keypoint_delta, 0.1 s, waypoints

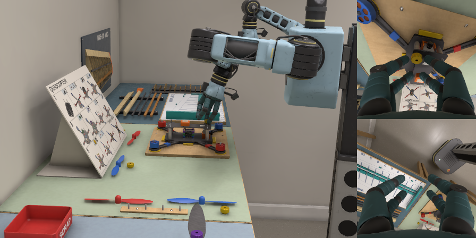R 299 255 1960, 0 100 0, 45 0 -89, 42, tips 19 -29 131, 19 29 131, -19 29 131, -19 -29 131. L 99 420 1614, -35 93 -5, 15 0 -99, 27, tips 19 22 131, 19 -22 131, -19 -14 128, -19 14 129. Base. Camera 509, 1 26 97, 100 -2 0

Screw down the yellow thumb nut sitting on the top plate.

R500500500t500499501i500500500m500500500r500500500 L489500518570501459499501426t499500500i500499500m500492503r500508503 B500500500
